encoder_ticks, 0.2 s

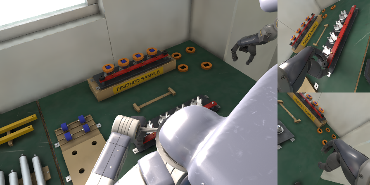R joints 96 72 -77 105 81 -71 -9, 422 -400 154, -1 1 -100, 97 24 0, 40, tips 14 19 124, 23 74 126, 7 74 126, -10 40 66, -21 39 60. L joints 81 67 -108 126 53 -53 14, 374 168 60, 1 -1 -100, -79 61 -1, 30, tips 15 -24 124, 24 -69 125, 6 -68 125, -10 -40 66, -22 -39 59. Torso joints 598. Base. Camera -83 385 760, 66 -33 -68, -51 -86 -8
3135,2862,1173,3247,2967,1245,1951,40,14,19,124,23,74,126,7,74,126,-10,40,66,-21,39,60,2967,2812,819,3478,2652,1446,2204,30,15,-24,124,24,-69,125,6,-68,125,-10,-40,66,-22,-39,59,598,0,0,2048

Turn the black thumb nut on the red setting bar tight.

3134,2861,1173,3246,2966,1245,1951,39,14,19,124,23,74,126,7,75,125,-10,40,66,-22,40,59,2965,2804,821,3481,2628,1434,2230,14,17,-40,120,23,-62,123,6,-62,122,-10,-40,64,-21,-39,59,598,0,0,2048
